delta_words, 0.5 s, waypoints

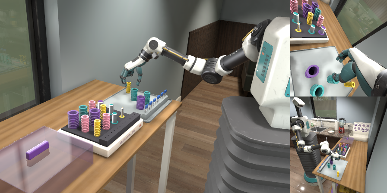R -33 485 1265, -1 100 0, -97 -1 -23, 46, tips 15 16 124, 24 77 125, 7 78 125, -10 40 66, -22 40 60. Base. Camera 601, 3 40 92, 100 -7 0

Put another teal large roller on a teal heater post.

R right 17 down 26 away 43 tipaway 0 open 1t500500500i500500500m500500500l500500499 B500500500
